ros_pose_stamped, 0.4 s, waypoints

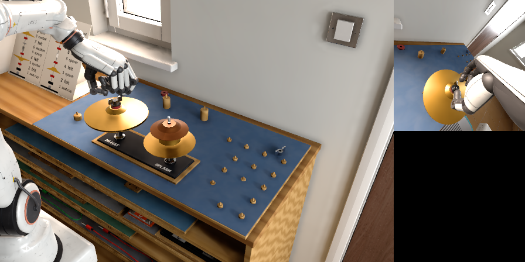R 503 111 180, 1 -3 -100, 53 -85 3, 16, tips 24 40 155, 24 93 156, 9 61 105, -14 58 93, -30 56 84. Base. Camera -180 -644 752, 68 45 -58, 56 -83 2
pose: {position: {x: 0.5033, y: 0.1106, z: 0.1802}, orientation: {x: 0.961, y: 0.277, z: -0.001, w: 0.015}}
gripper: {position: 0.0161}
thumb: {thumb_x: 0.0244, thumb_y: 0.0398, thumb_z: 0.1549}
index: {index_x: 0.0245, index_y: 0.0931, index_z: 0.1564}
middle: {middle_x: 0.0093, middle_y: 0.0613, middle_z: 0.1050}
ring: {ring_x: -0.0138, ring_y: 0.0575, ring_z: 0.0934}
little: {little_x: -0.0300, little_y: 0.0560, little_z: 0.0842}
base: {forward: 0.0000, left: 0.0000, turn_left: 0.000}

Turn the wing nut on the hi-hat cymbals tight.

pose: {position: {x: 0.5039, y: 0.1094, z: 0.1814}, orientation: {x: 0.839, y: 0.544, z: 0.007, w: 0.013}}
thumb: {thumb_x: 0.0237, thumb_y: 0.0399, thumb_z: 0.1550}
index: {index_x: 0.0245, index_y: 0.0931, index_z: 0.1563}
middle: {middle_x: 0.0093, middle_y: 0.0613, middle_z: 0.1046}
ring: {ring_x: -0.0138, ring_y: 0.0575, ring_z: 0.0930}
little: {little_x: -0.0299, little_y: 0.0560, little_z: 0.0839}
base: {forward: 0.0000, left: -0.0001, turn_left: 0.000}
